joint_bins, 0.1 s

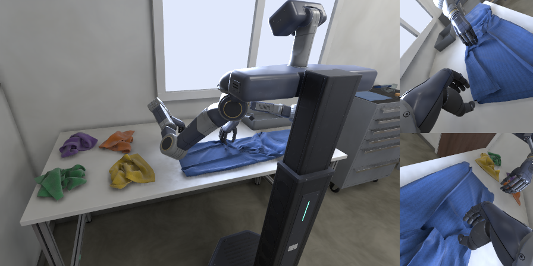R joints 26 54 -83 85 76 -69 -45, 417 17 853, 2 -9 -100, -14 99 -9, 35, tips 15 22 124, 21 72 125, 4 72 125, -12 73 122, -28 75 109. L joints 61 50 -56 72 79 -95 -78, 479 314 891, 1 -2 -100, -22 98 -2, 35, tips 15 -22 124, 21 -71 125, 4 -72 126, -12 -72 122, -28 -74 109. Torso joints 602. Base. Camera -590 598 1491, 83 -32 -46, -34 -94 4

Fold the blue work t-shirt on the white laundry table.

133 125 127 141 121 130 143 95 128 128 128 128 128 128 128 128 128 128 128 128 128 128 128 128 128 128 128 128 128 128 92 128 128 128 128 128 128 128 128 128 128 128 128 128 128 128 128 128 128 128
